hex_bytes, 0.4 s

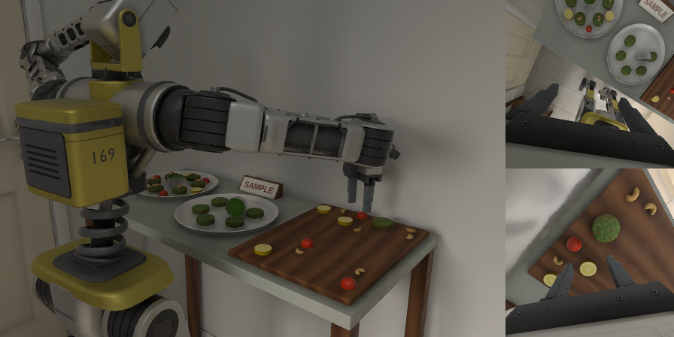R 283 392 1056, 0 100 1, 33 1 -95, 61. L -339 131 1090, 6 99 14, 92 0 -39, 110. Base. Camera 462, 0 27 96, 100 0 0

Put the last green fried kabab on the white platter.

9F49DA8658067F381B725800800800800800800000800800800
